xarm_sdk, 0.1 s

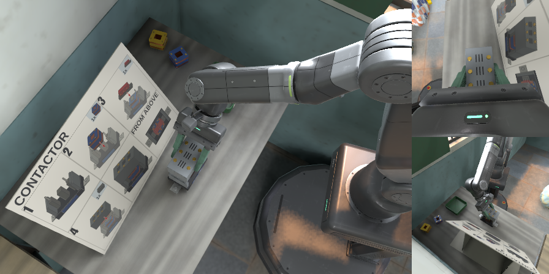R 571 86 100, 16 61 -77, 97 -25 0, 55. Camera 480 356 982, 7 -36 -93, -96 -27 4
arm.set_servo_cartesian([571.1, 85.6, 100.0, 179.9, -39.4, 75.4])
arm.set_gripper_position(428)

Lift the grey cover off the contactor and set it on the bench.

arm.set_servo_cartesian([577.8, 109.4, 121.4, 179.8, -39.4, 75.5])
arm.set_gripper_position(340)
